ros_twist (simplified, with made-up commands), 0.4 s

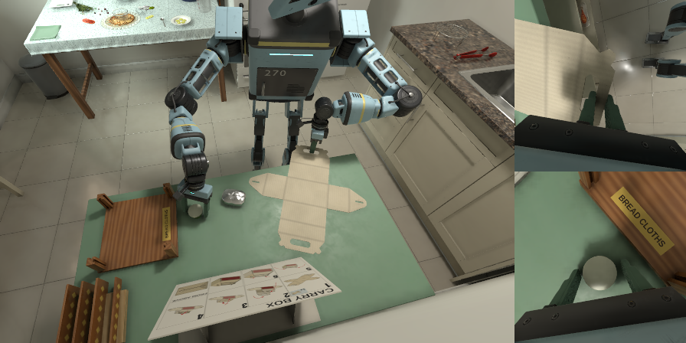R 681 -360 21, 36 -10 -93, -26 -97 1, 72. L 357 125 -1, 20 -5 -98, -95 22 -21, 17. Base. Camera 1087 -153 873, -57 2 -82, 1 100 2

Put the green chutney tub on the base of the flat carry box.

right_twist: {linear: {x: -0.001, y: 0.000, z: -0.003}, angular: {x: 0.00, y: 0.00, z: 0.00}}
right_gripper: {position: 0.069}
left_twist: {linear: {x: 0.000, y: 0.000, z: 0.000}, angular: {x: 0.00, y: 0.00, z: 0.00}}
left_gripper: {position: 0.014}
cmd_vel: {linear: {x: 0.000, y: 0.000}, angular: {z: 0.000}}
